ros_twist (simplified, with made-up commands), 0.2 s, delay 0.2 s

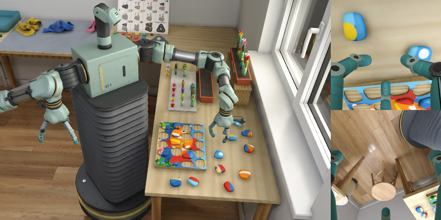R 279 -359 262, 0 0 -100, 17 99 0, 142, tips 0 -82 147, 71 41 147, -71 41 147. L 538 340 67, 0 0 -100, 96 -29 0, 54, tips 0 36 147, 30 -18 147, -30 -18 147. Base. Camera 1298 -611 1181, -61 48 -63, 60 80 2

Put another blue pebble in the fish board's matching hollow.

right_twist: {linear: {x: 0.000, y: 0.002, z: 0.001}, angular: {x: 0.00, y: 0.00, z: 0.00}}
right_gripper: {position: 0.142}
right_thumb: {thumb_x: 0.000, thumb_y: 0.000, thumb_z: 0.000}
right_index: {index_x: 0.000, index_y: 0.000, index_z: 0.000}
right_middle: {middle_x: 0.000, middle_y: 0.000, middle_z: 0.000}
left_twist: {linear: {x: 0.005, y: 0.083, z: -0.025}, angular: {x: 0.02, y: -0.01, z: 0.02}}
left_gripper: {position: 0.055}
left_thumb: {thumb_x: 0.000, thumb_y: 0.000, thumb_z: 0.000}
left_index: {index_x: 0.000, index_y: 0.000, index_z: 0.000}
left_middle: {middle_x: 0.000, middle_y: 0.000, middle_z: 0.000}
cmd_vel: {linear: {x: 0.000, y: 0.000}, angular: {z: 0.00}}
